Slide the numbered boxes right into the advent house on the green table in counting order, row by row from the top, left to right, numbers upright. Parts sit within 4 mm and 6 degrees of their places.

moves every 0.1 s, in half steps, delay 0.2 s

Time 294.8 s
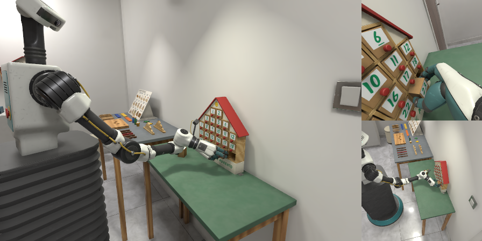C515 R551606488577551539546499411040t515519624i523574625m506574625r490543556l478542551e441581443

R485500494500502500500t500496500i500505500m500505500
R471498487500504500500t500495500i500506500m500506500r500499502l500498503
R458496479500510500500t500497500i500504500m500504500r500498506l501497505
R454494475500516498500t500499500m500501500r500499504l500499503
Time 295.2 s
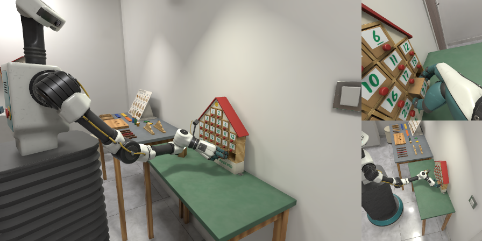C515 R551607488577551539546499411047t515516624i523577625m506577625r490543556l478542551e441581443

R471494467500520500500r500499503l501499505
R498492462500518500500r500500502
R527490475l501499504
R541492494r500500502
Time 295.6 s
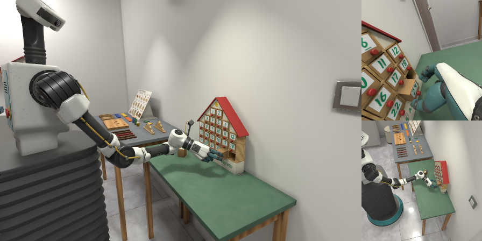C515 R544607483580551532537499407053t515513624i523581625m506581625r490541561l478540555e435585441

R543494513r500500502
R537494516r500500502l500500501
R525496515r500500502
R515494510
